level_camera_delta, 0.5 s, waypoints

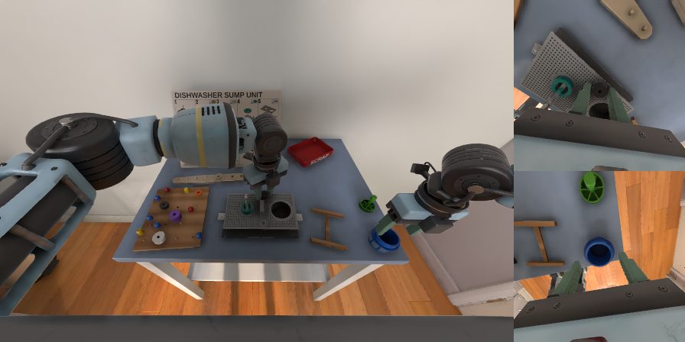R 345 406 190, 0 100 0, 100 0 -1, 68. L 22 419 312, -1 100 0, 86 1 51, 31. Base. Head 0 46. Camera 488, 0 72 69, 100 0 0

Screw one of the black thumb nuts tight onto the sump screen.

R500500500500500500500 L500504500500501500490 B500500500 E500500
